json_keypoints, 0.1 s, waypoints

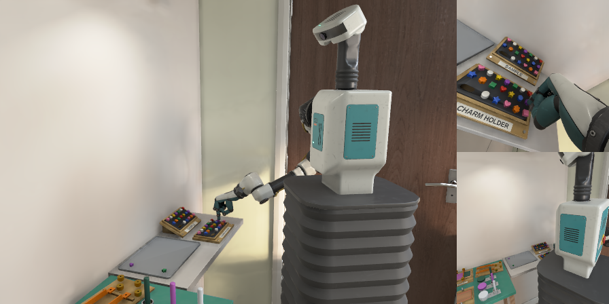R 331 -452 862, 22 -2 -97, 86 -47 21, 0, tips 21 44 80, 18 47 124, 6 44 75, -10 40 66, -22 39 59. Base. Camera 451 1014 1445, -11 -98 -19, -99 11 0
{"arm": {"points": [304.1, -449.5, 979.0, 322.4, -446.9, 860.1, 339.5, -456.3, 864.2], "thumb": [20.8, 44.3, 80.1], "index": [17.6, 47.3, 124.4], "middle": [5.8, 43.9, 74.7], "ring": [-9.8, 40.5, 66.4], "little": [-22.4, 38.8, 59.4]}, "base": [0.0, 0.0, 0.000]}

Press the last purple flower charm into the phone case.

{"arm": {"points": [302.3, -453.2, 963.6, 317.9, -450.4, 844.3, 335.1, -459.9, 848.0], "thumb": [20.7, 44.4, 79.9], "index": [17.2, 48.9, 124.5], "middle": [5.8, 43.6, 75.3], "ring": [-9.9, 39.8, 66.6], "little": [-22.2, 38.0, 60.3]}, "base": [0.0, 0.1, 0.000]}
